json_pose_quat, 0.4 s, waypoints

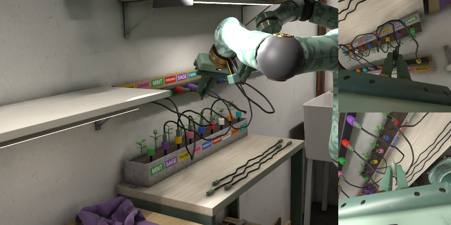R 460 12 1167, 47 2 -88, -61 -71 -34, 12. L 445 290 1174, 60 -27 -75, 60 78 20, 12. Base. Camera -202 1384 1362, 57 -80 -20, -82 -57 -4
{"right": {"position": [0.460, 0.012, 1.167], "rotation": [0.101, -0.899, 0.366, -0.219], "gripper": 0.012}, "left": {"position": [0.445, 0.290, 1.174], "rotation": [0.354, 0.334, 0.873, -0.021], "gripper": 0.012}, "base": [0.000, 0.000, 0.000]}

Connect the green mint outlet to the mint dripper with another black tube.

{"right": {"position": [0.541, 0.083, 1.159], "rotation": [0.178, -0.922, 0.258, -0.228], "gripper": 0.000}, "left": {"position": [0.520, 0.284, 1.174], "rotation": [0.454, 0.223, 0.860, -0.064], "gripper": 0.000}}
